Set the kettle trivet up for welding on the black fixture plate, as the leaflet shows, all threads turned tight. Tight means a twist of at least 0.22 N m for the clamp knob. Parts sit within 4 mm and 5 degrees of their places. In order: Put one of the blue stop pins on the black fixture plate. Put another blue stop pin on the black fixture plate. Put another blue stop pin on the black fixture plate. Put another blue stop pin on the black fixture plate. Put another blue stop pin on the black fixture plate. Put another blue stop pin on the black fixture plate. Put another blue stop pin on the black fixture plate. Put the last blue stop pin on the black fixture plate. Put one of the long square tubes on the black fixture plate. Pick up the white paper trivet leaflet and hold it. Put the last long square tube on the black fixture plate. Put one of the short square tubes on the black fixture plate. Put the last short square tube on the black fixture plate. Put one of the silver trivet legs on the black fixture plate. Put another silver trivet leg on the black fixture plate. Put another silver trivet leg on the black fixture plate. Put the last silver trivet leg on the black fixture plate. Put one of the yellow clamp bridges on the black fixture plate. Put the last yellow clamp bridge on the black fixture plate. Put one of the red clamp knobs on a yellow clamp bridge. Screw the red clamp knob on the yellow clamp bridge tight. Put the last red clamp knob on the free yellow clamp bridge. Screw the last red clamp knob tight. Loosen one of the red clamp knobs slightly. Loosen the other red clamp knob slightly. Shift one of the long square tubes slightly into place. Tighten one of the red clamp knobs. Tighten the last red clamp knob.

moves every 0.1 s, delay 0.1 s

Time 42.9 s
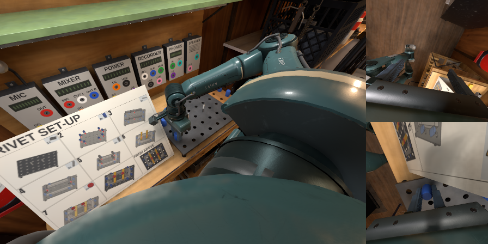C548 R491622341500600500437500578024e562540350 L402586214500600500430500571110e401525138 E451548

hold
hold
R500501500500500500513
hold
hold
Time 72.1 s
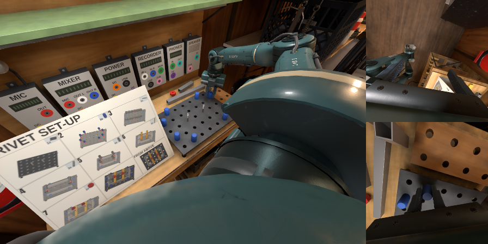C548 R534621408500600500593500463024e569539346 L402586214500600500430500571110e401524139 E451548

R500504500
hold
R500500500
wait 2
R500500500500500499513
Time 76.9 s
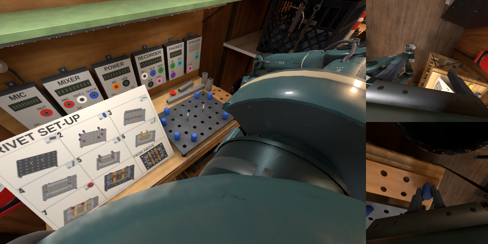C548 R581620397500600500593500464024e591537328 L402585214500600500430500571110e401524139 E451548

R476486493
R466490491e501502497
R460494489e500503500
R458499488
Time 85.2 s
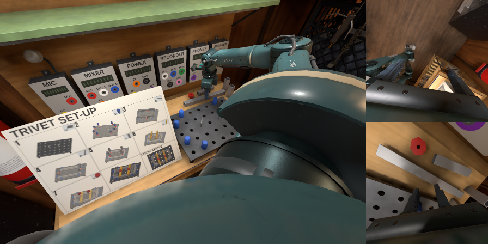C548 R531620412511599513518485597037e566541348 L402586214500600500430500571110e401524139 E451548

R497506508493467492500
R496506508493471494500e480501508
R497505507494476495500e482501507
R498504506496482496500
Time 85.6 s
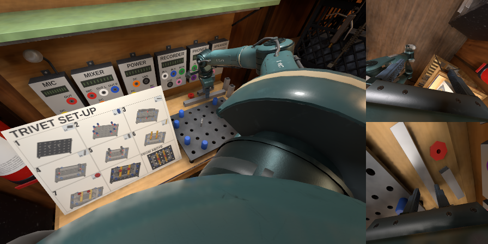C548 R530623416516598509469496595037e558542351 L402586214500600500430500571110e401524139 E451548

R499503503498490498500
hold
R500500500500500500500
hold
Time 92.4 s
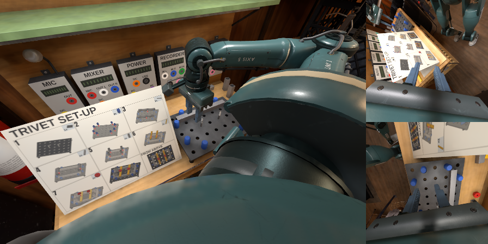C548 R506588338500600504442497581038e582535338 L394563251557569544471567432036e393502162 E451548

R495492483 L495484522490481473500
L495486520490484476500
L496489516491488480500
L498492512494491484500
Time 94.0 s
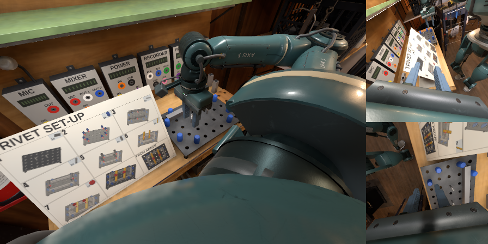C548 R504584330500600500442500582038e579535340 L391554264570545556534547419036e389502174 E451548

hold
hold
hold
hold
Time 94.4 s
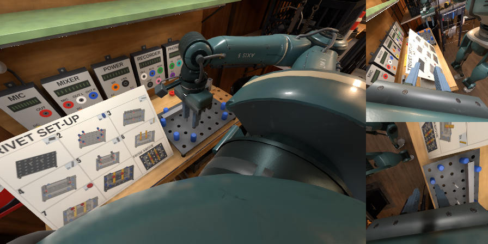C548 R504584330500600500442500582038e578535340 L391554264570545556534547419036e389502174 E451548

hold
hold
hold
L499500499
L497499497500499500500
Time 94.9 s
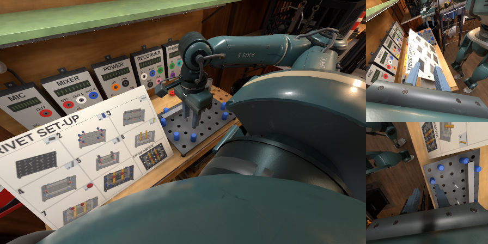C548 R504584330500600500442500582038e579535340 L391554264570545556534547419036e389502174 E451548

L494497494500498501500
L492495490500497502500
L489494486500496502500
L485493482500495502500
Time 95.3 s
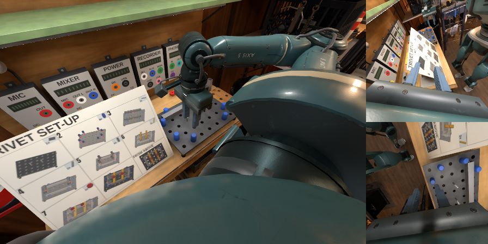C548 R504584330500600500442500582038e579535340 L388552261567546558537548420036e390501171 E451548

L483492479500494502500
L483492476500493502500
L483492473500493502500
L483493471500493501500
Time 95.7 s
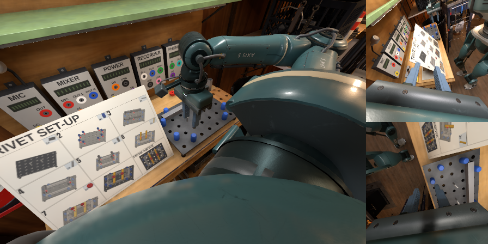C548 R504584330500600500442500582038e579535340 L379548249558548565544549425036e395503158 E451548

L484495471501492500500
L486497471501492500500e511520470
L488499472501493499500
L491502474502494497500
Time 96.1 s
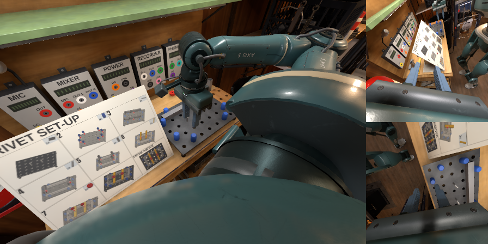C548 R504584330500600500442500582038e579535340 L373547236550547573552550431036e399511146 E451548

L493505478503495497500e508531478
L496508484503496497500e505537482
L499510490503497496500e503535488
L501511496503499495500e501536493
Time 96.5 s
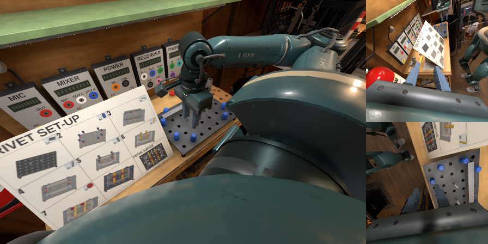C548 R504584330500600500442500582038e579535340 L371550229548542577559550437036e402522139 E451548

L504512502502501495500e497538499
L506512509502502496500e494536504
L508511515502504497500e492535510
L509508520501506498500e489532516
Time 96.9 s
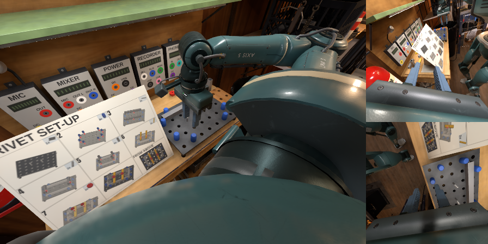C548 R504584330500600500442500582038e579535340 L373555232552535578561549437036e401538138 E451548

L510506524500506498500e487528520
L512504527500507499500e487523522
L513502528500507500500e486519525
L514499528499508501500e486514526
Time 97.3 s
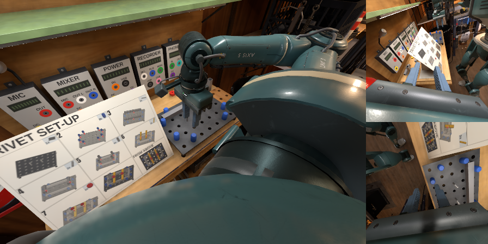C548 R504584330500600500442500582038e579535340 L378557243560534572555548431036e395550147 E451548

L515498528498508502500e486510527
L514497527498507503500e488507526
L513496524498506503500e489503524
L513496521498506503500e490501522
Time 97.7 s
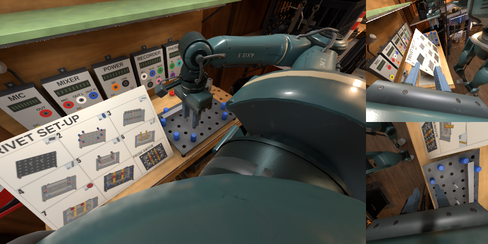C548 R504584330500600500442500582038e579535340 L385556256568539563544547423036e388556161 E451548

L512496518498505503500e492500519
L510495515499504503500
L507496512499503503500
L505498508499502502500
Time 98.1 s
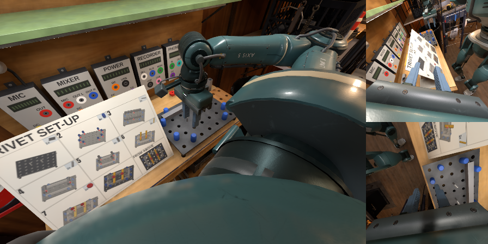C548 R504584330500600500442500582038e579535340 L390554263570544557536547420036e385556169 E451548

L503499505499501502500
L502499502500501501500
hold
hold
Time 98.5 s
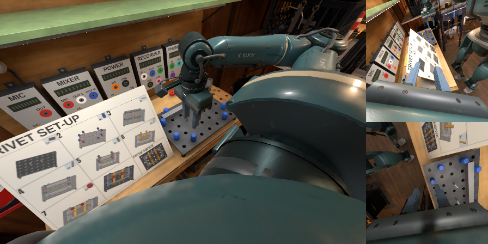C548 R504584330500600500442500582038e579535340 L391554264570545555534547419036e384555171 E451548

L498506505496496492500
L495512512492492483500
L494518516489490476500
L493521519487489472500
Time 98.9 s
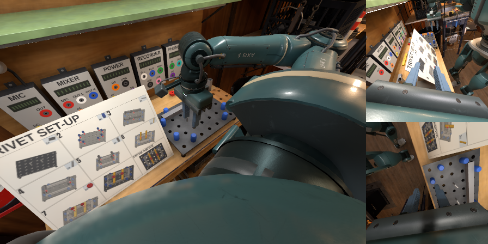C548 R504584330500600500442500582038e579535340 L389557268572538558547533419036e385557172 E451548

L493522521485490469500
L492523521484492468500
L492524521484494468500
L493521519485495470500
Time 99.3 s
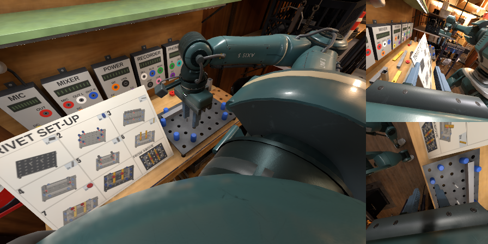C548 R504584330500600500442500582038e579535340 L386569278577513562563481425036e386566182 E451548

L494518516487497475500
L495514513489499480500
L497508507494499489500
hold
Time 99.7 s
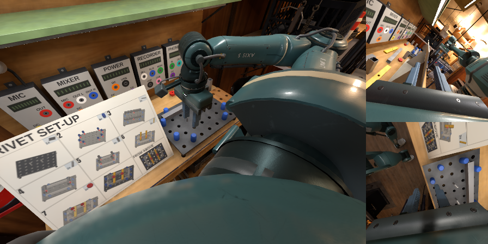C548 R504584330500600500442500582038e579535340 L384575283578500563555451432036e387570189 E451548

L500500500500500500500
hold
hold
hold
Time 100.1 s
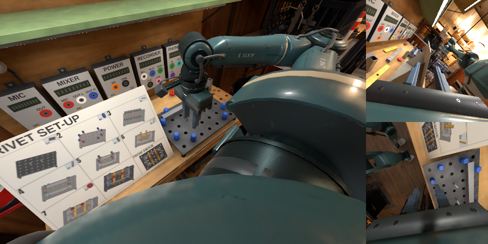C548 R504584330500600500442500582038e579535340 L384575283578500563555451432036e387570189 E451548

hold
L503500502
L508500506
L515500512
L520499517
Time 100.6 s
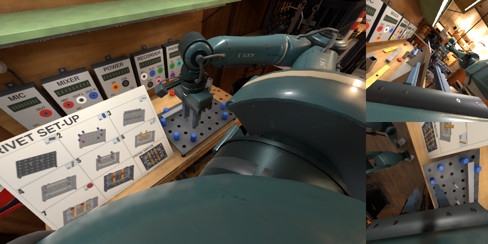C548 R504584330500600500442500582038e579535340 L386575285578500563555451432036e387571190 E451548

L522500518
L522500518
L520500517
L518500514
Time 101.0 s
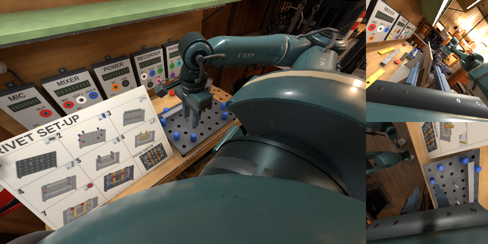C548 R504584330500600500442500582038e579535340 L395575292578500563555451432036e388572192 E451548

L514500511
L509500508
L505500504
L502500502
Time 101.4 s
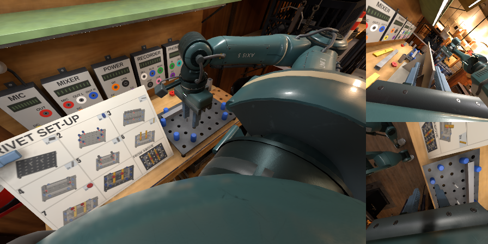C548 R504584330500600500442500582038e579535340 L401575297578500563555451432036e389573194 E451548

hold
hold
L500500500500500500465
hold
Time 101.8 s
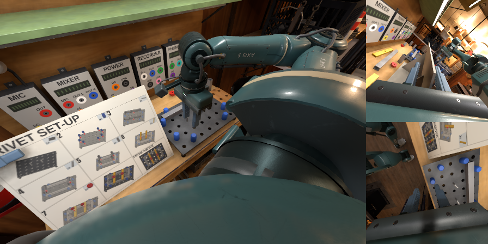C548 R504584330500600500442500582038e579535340 L402575298578500563555451432035e389574194 E451548

hold
hold
hold
hold
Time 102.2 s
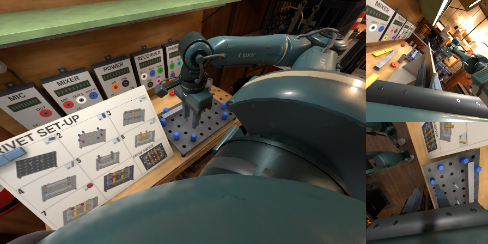C548 R504584330500600500442500582038e579535340 L402574298578500563555451432004e389574194 E451548

L499500500
L499496500
L499492500
L500487500
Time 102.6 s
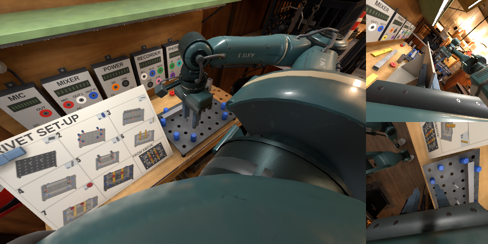C548 R504584330500600500442500582038e579535340 L402574298578500563554450432003e388573194 E451548

L500484499501499500500
L498482493500499499500
L496483487499498499500
L494485480499496499500
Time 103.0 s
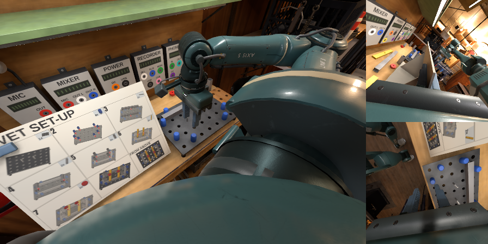C548 R504584330500600500442500582038e579535340 L401568296577502564556451433003e387570192 E451548

L492486475498495499500
L491488471497495500500
L490488468497495501500
L489488466497494501500
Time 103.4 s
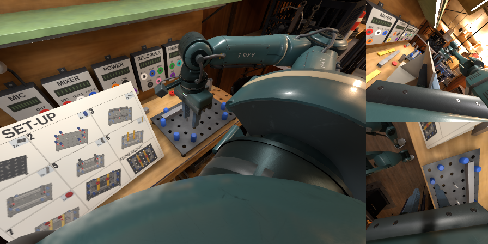C548 R504584330500600500442500582038e579535340 L398562286572506569562449440003e386566179 E451548

L489488464497493501500
L488489463498492501500
L487489461498492501500
L486490461498492501500
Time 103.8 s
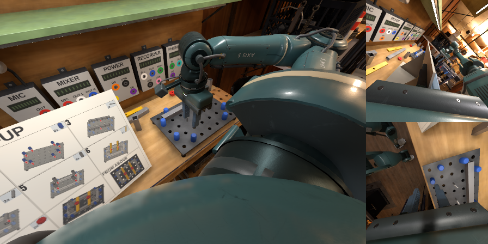C548 R504584330500600500442500582038e579535340 L392557268562513577571448451003e391554156 E451548

L487490461498491501500
L487490460499491501500
L486490459499491501500
L486490460499491501500
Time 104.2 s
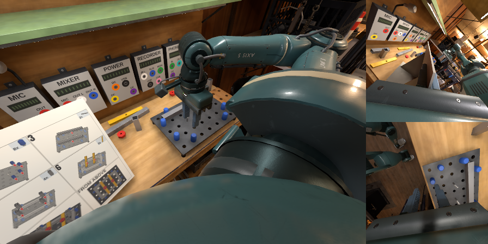C548 R504584330500600500442500582038e579535340 L386553253552516584577449462003e397543142 E451548

L486489460500491501500
L487489460501491500500
L486490459501490500500e530465484
L486489459502490500500e528474487
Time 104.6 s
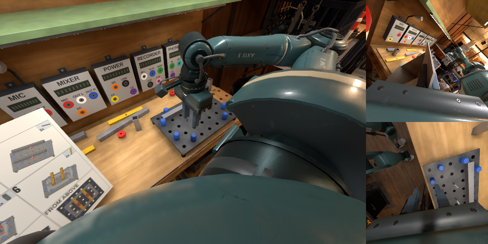C548 R504584330500600500442500582038e579535340 L380549235539517591583450474003e409523132 E451548

L486489460502491500500e527479489
L486489460503491500500e524482492
L486489461503491500500e522487493
L486488461504491499500
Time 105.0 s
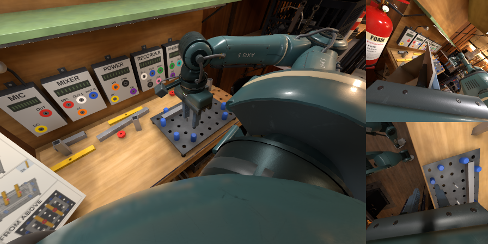C548 R504584330500600500442500582038e579535340 L373544214522515596587452487003e424511126 E451548

L487489461504491499500
L487489462504492499500
L487489464505492499500
L488489466505492499500
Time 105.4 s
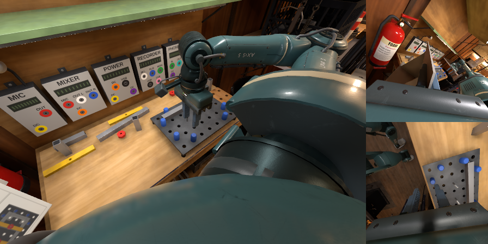C548 R504584330500600500442500582038e579535340 L367540199511511599587451496003e429509125 E451548

L489490468505493500500
L490491471505494500500
L491491474505495499500
L493493478504496499500
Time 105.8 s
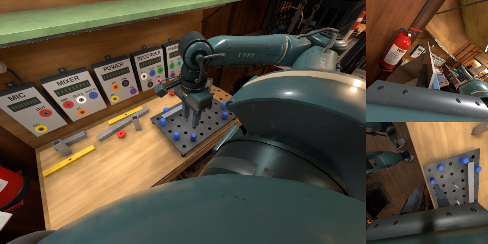C548 R504584330500600500442500582038e579535340 L362535185500504600587451502003e433508123 E451548

L495494484504496500500
L497496492
hold
hold
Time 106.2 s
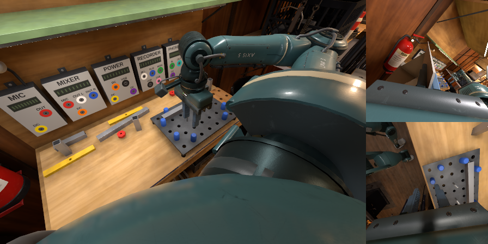C548 R504584330500600500442500582038e579535340 L360533177495501600587451505003e434509123 E451548

L500500501502500500500
hold
L500499500
hold
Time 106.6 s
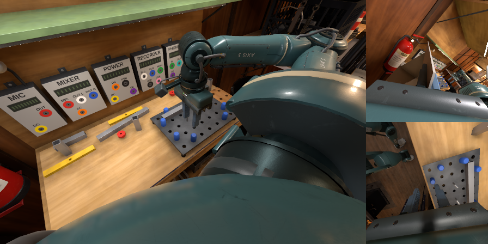C548 R504584330500600500442500582038e579535340 L360533178495500600587451505003e434509123 E451548

hold
R489504503
R476508506
R466511509500499501500
R459513511
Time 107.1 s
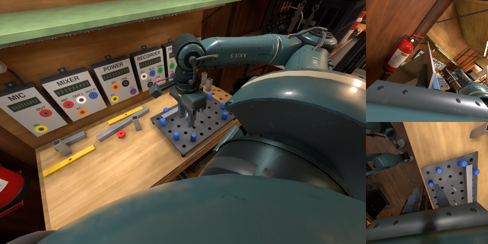C548 R497586332500600500442500581038e569536346 L360533178495500600587451505003e434509123 E451548

R453516513500499501500
R449518515500499501500
R446519517500498501500e450505514
R445521518500498501500
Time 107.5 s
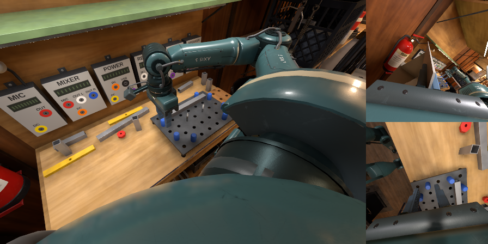C548 R476594337499600499440500580038e547539354 L360533178495500600587451505003e434509123 E451548

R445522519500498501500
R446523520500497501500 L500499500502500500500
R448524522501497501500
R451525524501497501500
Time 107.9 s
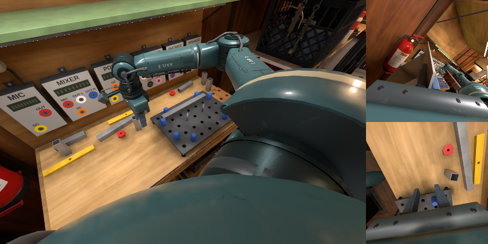C548 R454602344499600499438500578038e530542355 L360533178495500600587451505003e434509123 E451548

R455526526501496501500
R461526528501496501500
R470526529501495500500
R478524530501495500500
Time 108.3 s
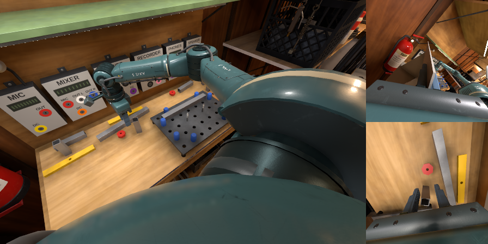C548 R435613355499600499434500575038e510548352 L360533178495500600587451504003e434509123 E451548

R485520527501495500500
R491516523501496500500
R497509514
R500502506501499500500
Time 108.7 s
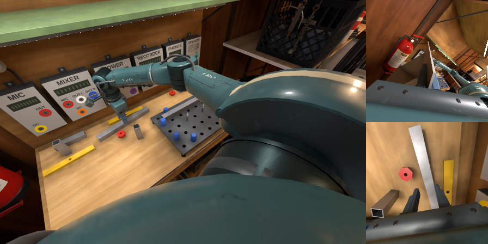C548 R427623367500600499429500570038e498552346 L360533178495500600587451504003e434509123 E451548

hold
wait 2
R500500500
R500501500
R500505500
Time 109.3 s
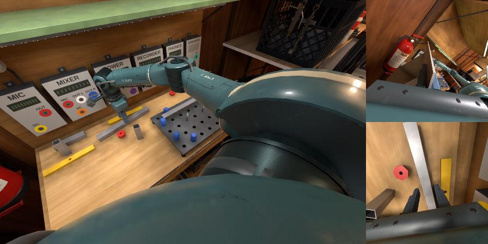C548 R427623368500600500428500569038e498552346 L360533178495500600587451504003e434509123 E451548

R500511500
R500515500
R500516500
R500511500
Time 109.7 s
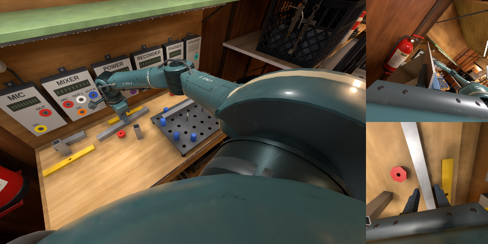C548 R427628368500600500428500569038e497554345 L360533178495500600587451504003e434509123 E451548

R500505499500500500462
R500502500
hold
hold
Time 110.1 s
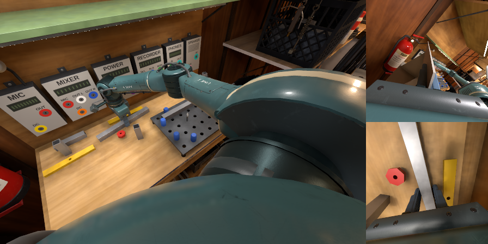C548 R427631367500600500428500569025e495556344 L360533178495500600587451504003e434509123 E451548

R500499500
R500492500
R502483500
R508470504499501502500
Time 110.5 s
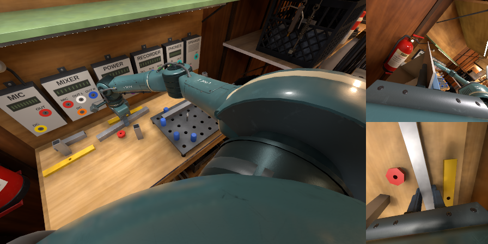C548 R427629367500600500428500569025e497554344 L360533178495500600587451504003e434509123 E451548

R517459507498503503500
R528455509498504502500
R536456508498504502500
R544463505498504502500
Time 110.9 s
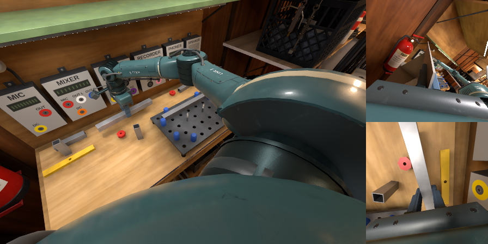C548 R436612370497600498431499572025e513546352 L360533178495500600587451504003e434509123 E451548

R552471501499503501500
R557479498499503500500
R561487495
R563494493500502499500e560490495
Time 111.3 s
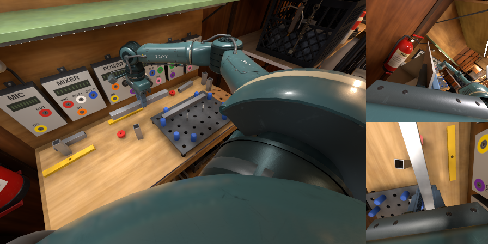C548 R456602371495600497434499575025e532542355 L360533178495500600587451504003e434509123 E451548

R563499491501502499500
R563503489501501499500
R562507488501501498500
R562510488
